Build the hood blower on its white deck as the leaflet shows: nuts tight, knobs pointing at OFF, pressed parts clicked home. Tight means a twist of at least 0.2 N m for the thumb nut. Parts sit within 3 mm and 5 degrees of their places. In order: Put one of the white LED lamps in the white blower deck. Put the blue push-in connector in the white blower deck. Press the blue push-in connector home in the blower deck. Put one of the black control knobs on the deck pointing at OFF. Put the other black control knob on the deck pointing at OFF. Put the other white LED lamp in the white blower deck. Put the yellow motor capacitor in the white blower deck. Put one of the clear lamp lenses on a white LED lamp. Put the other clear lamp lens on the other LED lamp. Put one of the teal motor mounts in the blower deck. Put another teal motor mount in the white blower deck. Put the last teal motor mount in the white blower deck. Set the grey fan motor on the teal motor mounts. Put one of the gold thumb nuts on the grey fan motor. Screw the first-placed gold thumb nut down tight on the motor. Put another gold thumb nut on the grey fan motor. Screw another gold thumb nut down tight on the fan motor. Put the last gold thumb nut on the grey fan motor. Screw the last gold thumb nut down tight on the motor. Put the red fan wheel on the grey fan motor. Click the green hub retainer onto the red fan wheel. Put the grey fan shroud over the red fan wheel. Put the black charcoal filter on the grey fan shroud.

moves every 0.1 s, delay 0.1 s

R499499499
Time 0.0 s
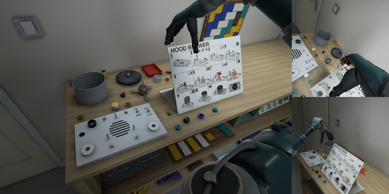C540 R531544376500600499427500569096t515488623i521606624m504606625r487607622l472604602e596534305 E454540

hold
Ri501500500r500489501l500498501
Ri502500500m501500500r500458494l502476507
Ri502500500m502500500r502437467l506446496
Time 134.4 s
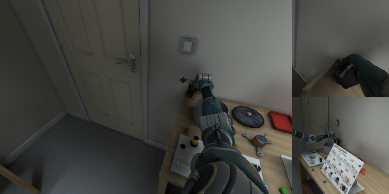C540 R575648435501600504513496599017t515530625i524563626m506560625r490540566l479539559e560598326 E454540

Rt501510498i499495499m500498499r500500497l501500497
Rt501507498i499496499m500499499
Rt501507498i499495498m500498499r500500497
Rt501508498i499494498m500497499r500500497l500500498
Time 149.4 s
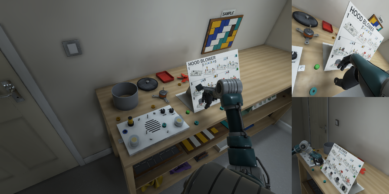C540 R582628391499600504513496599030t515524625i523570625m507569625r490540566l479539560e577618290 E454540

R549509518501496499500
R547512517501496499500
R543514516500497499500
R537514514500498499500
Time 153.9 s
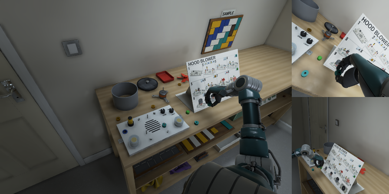C540 R585629391499600504457496590012t515533624i524562625m506559625r490543556l478542551e582611295 E454540

R450501479500481501500
R450501480500481501500
R451500480499480501500
R451500480499481501500
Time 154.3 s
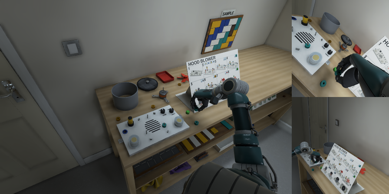C540 R566629383497600504436495577012t515533624i524562625m506559625r490543556l478542551e580615291 E454540

R450501479500481501500
R450501479500481501500
R450500479499481501500
R449500479499481501500
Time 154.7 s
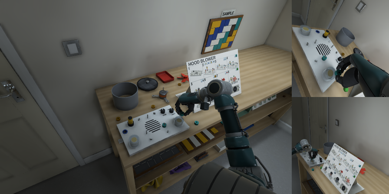C540 R543629373496600502416495553012t515533624i524562625m506559625r490543556l478542551e578618290 E454540

R448500479499481501500
R448499479500482501500
R449499478500483501500
R451500479500484501500i498490497
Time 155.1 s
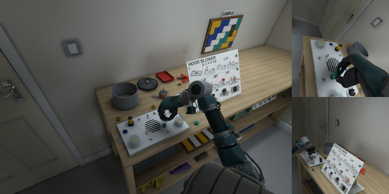C540 R522629364495600500404495529012t515533624i524562625m506559625r490543556l478542551e575618293 E454540

R455501481499486501500
R462504484499488501500
R470507487500491501500
R482510491500494501500
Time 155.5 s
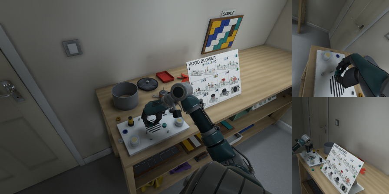C540 R504631357495600498401495509012t515533624i524561625m506559625r490543556l478542551e572619297 E454540

R492511495500496501500
R498508498
R500503499500499500500
hold
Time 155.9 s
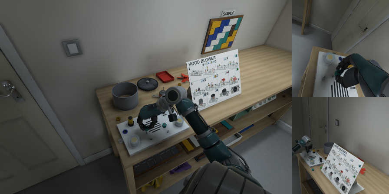C540 R501634355494600498400494504012t514533624i524561625m506559625r490543556l478542551e570620297 E454540

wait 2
R500500499
R500502500501500501500
R501503501
R501503501
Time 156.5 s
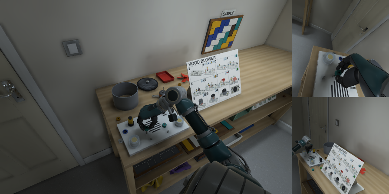C540 R501635355494600498400494504012t514533624i524561625m506559625r490543556l478542551e570620297 E454540

R500503500
R500504499
R500505498
R500505498
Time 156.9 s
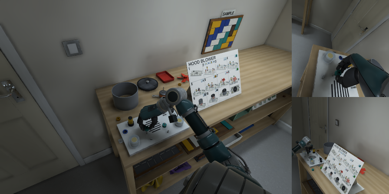C540 R501637356493600498400493504012t514533624i524561625m506559625r490543556l478542551e570620297 E454540

R500505499
R500505499t503513496i497490497m501496498
R500505499
R500505498
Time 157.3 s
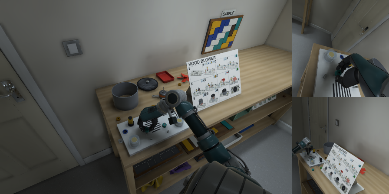C540 R501639356493600498400494504012t515533624i524561625m506559625r490543556l478542551e570621296 E454540

R500505498
R500505498
R499505499t501511497i499491497m500498499
R499505499t500509497i499492497
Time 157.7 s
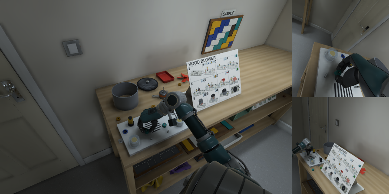C540 R501642356493600499400493504013t516533624i523562626m507559625r490543556l478542551e570622295 E454540

R500505499
R500505498
R500505498
R500505499
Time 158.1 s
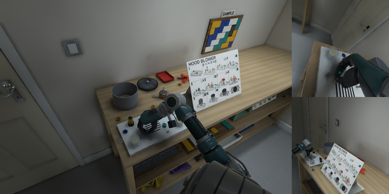C540 R501644356493600498400493504013t515532624i524561625m507559625r490543556l478542551e569622294 E454540

R500503499
R500499499
Rt502511497
hold
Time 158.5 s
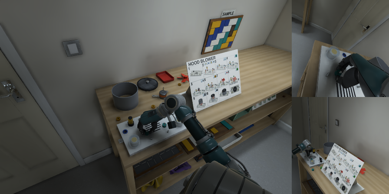C540 R501645356494600499400494504013t515532624i524561625m507560625r490543556l478542551e569622294 E454540

hold
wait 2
Rt501507498i499494498
Rt500502500i500498500m500499500
Rt500499500i500501500m500501500
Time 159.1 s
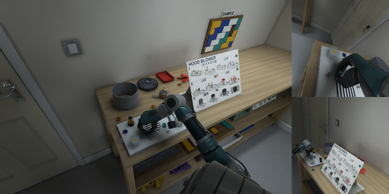C540 R501645356493600499400493504013t515532624i524562625m507560625r490543556l478542551e569622294 E454540

Rt500499500i500502500m500502500
Rt500498500i499502500m500502500
Rt500498500i500502500m500503500
Rt500495500i500504500m500506500r500499502l500499501
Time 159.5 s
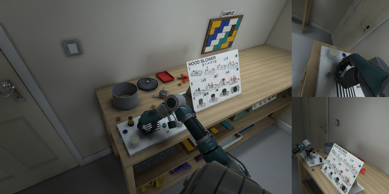C540 R501645356493600499400493504017t515530624i524564625m507561625r490543556l478542551e569622294 E454540

Rt500494500r500498504l500498504
Rl501497504
Rt500496500r500499506l501499505
hold
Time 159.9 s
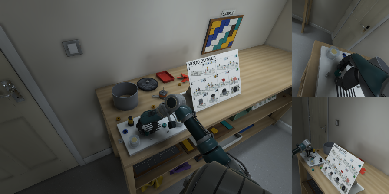C540 R501645356493600499400494504027t515525624i524568625m507567625r490541559l478540554e569622294 E454540

Rr500500504l500500502
Rl500500502
Rt501499501r500500502
Rl500500502
R500496498t501500501r500500502
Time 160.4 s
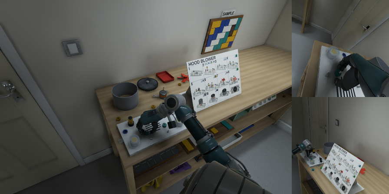C540 R501645356493600499400494504029t515524624i524568625m507567625r490541564l478539558e569622294 E454540

R500482498l501500501
R504468499501502500500i500502500m500502501
R518463503501507500500
R533469507500511500500t499501499m500502500
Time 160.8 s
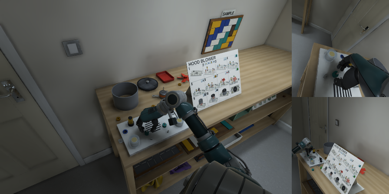C540 R501640356494600499400494504029t516524625i524568625m507567625r490541566l479539559e570621296 E454540

R544479510500514500500
R549487512500515500500
R551493512500516499500
R552496512500517499500
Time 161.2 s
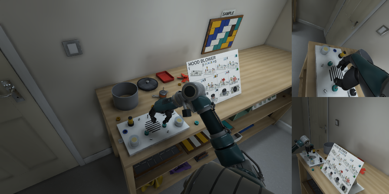C540 R519628361493600501403493524030t515525624i524570625m507570625r490541566l479539559e576618292 E454540

R552499512500518499500
R551501513500518499500
R551505513500517499500
R550509513500517499500
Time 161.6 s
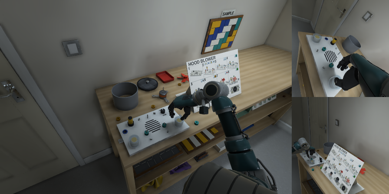C540 R541627367494600502412494548030t515525624i524570625m507570625r490541566l479539559e580618287 E454540

R547513512500516499500
R542515511501514499500
R534515509500511499500
R527514507500508499500
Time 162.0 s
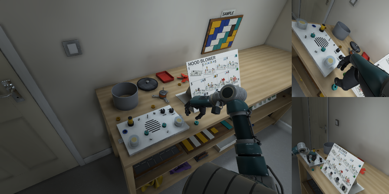C540 R559632372495600503424494565030t515525624i524570625m507570625r490541566l479539559e581618283 E454540

R520512505500506499500
R514509503501504499500
R506504501501502499500
hold
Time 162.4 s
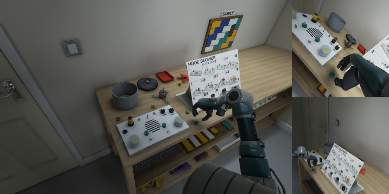C540 R571638375496600503432495573030t515525624i524570626m507570625r490541566l479539559e582618282 E454540

hold
hold
hold
R499501499
R496509499
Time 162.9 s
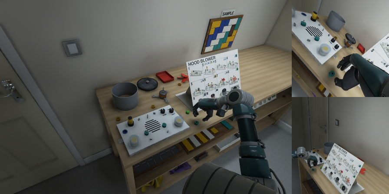C540 R571638376497600504433495574030t515525624i524570626m507570625r490541566l479539559e582618282 E454540

R493517499499500500500
R494519499
R497517499
R499514499
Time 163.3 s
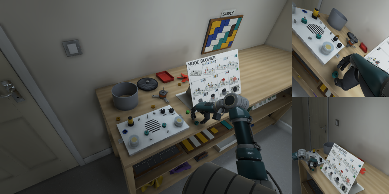C540 R569644375497600503433496574030t515525624i524570626m507570625r490541566l479539559e580620281 E454540

R499509499
R499504499
hold
hold
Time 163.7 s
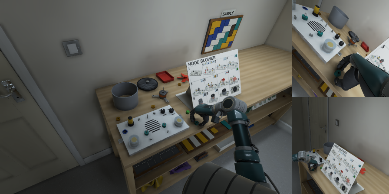C540 R569648375497600503433496574030t515525624i524570626m507570625r490541566l479539559e579621280 E454540

Rt500502500i500497500m500498500
Rt500508500i500491500m500492500
Rt500506500i500493500m500494500
Rt501505499i499497499m500498499r500500499
Rt500500501i499497500m500498500r500499500
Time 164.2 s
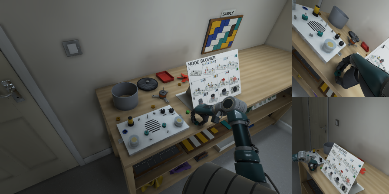C540 R569648375497600503433496574018t515530624i524563626m507564625r490541566l479539559e579621280 E454540

Rt500498500i500495500m500496500
Ri500501500
Rm500495500
Rt501508498i499497499m500500499r500500499
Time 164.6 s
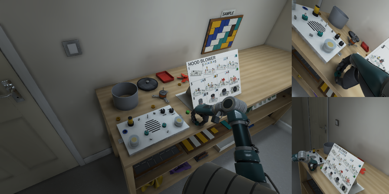C540 R569648375497600503433496574018t515528624i524561625m507561625r490540566l479539559e579621280 E454540

Rt501513497i499493498m499499498r500500497l500500497
Rt501511498i500494499m499499499
Rm500496499r500500497
Rt501508498i499494499m500496499r500500497l501501498
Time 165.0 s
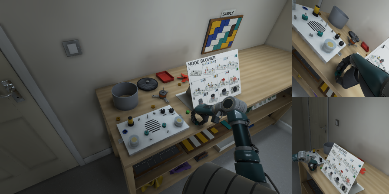C540 R569648375497600503433496574014t515532624i524561625m506561625r490540564l479539557e579621280 E454540

Rr500500497l501501498
Rt501508498r500500497l501501498
Rr500500497l500500498
hold
Ri499494498r500501497l500500498
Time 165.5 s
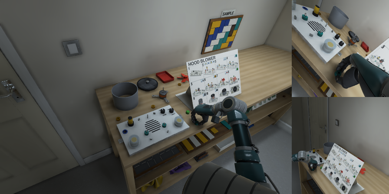C540 R569648375497600503433496574014t514532624i524560626m506561625r490540559l479540554e579621280 E454540

hold
hold
R495483500t502509498r499501499l500501499
R489467500e502496510
R475461502i498494498r500501499e499496513
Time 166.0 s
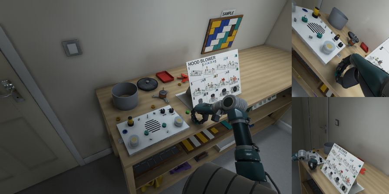C540 R568644375497600503433495574013t514532624i524560626m506561625r490541557l479541552e579620280 E454540

R462466503r500502499
R453473505500500501500
R448481505
R446488505
